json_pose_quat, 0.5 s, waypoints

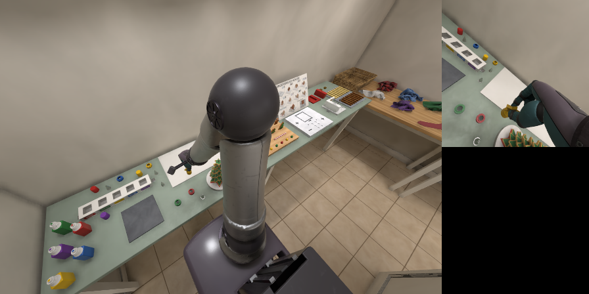R 441 18 255, 0 0 -100, 100 9 0, 0, tips 16 38 124, 17 55 125, 7 45 63, -10 43 56, -22 42 51. Base. Camera 7 111 889, 55 -36 -76, -55 -84 0
{"arm": {"position": [0.441, 0.018, 0.255], "rotation": [0.002, 0.674, 0.739, 0.001], "gripper": 0.000, "thumb": [0.016, 0.038, 0.124], "index": [0.017, 0.055, 0.125], "middle": [0.007, 0.045, 0.063], "ring": [-0.010, 0.043, 0.056], "little": [-0.022, 0.042, 0.051]}, "base": [0.000, 0.000, 0.000]}

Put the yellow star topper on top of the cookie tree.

{"arm": {"position": [0.425, -0.114, 0.283], "rotation": [0.000, 0.700, 0.714, 0.002], "thumb": [0.018, 0.049, 0.121], "index": [0.018, 0.043, 0.121], "little": [-0.022, 0.042, 0.050]}}
